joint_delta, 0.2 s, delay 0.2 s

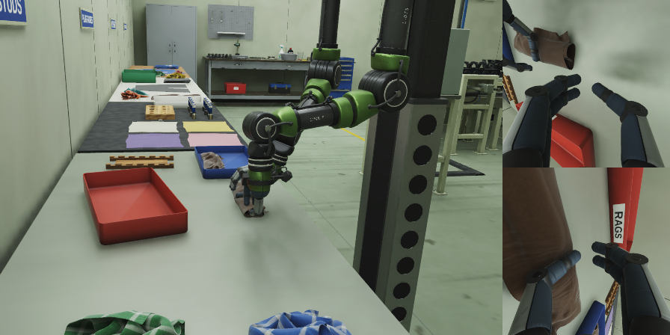R joints -50 -8 78 -15 -60 56, 419 3 862, 84 0 -55, 55 -1 84, 16, tips 0 -17 145, 12 16 146, -12 16 147. L joints 7 -5 87 -7 -82 -97, 417 202 886, -1 -55 -84, 0 84 -55, 16, tips 0 17 145, 12 -16 146, -12 -16 146. Torso joints 830. Base. Camera 668 1257 1316, -22 -93 -29, -98 21 4

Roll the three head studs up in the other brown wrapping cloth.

R525517478498512477507t500493501i500500500m500500500 L500501500500499500501t500501501i500500500m500500500 B500500500
